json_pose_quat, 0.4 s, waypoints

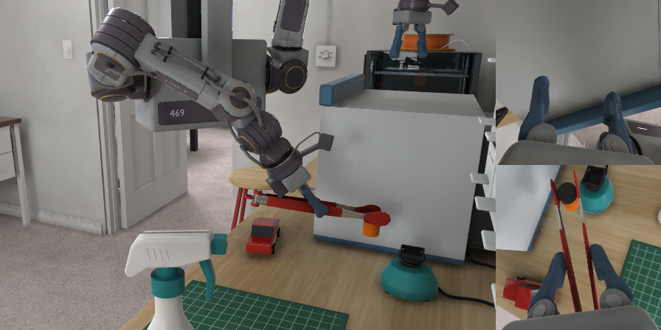R 425 62 156, 17 59 -79, 96 -29 -1, 29. L 289 397 428, 0 0 -100, 0 -100 0, 72. Base. Camera 1077 -416 451, -86 44 -26, 45 89 1
{"right": {"position": [0.425, 0.062, 0.156], "rotation": [0.198, -0.759, -0.562, -0.261], "gripper": 0.029}, "left": {"position": [0.289, 0.397, 0.428], "rotation": [0.000, -1.000, 0.000, 0.000], "gripper": 0.072}, "base": [0.000, 0.000, 0.000]}

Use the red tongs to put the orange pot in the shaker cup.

{"right": {"position": [0.469, 0.107, 0.164], "rotation": [0.169, -0.815, -0.476, -0.284], "gripper": 0.020}, "left": {"position": [0.290, 0.398, 0.428]}}
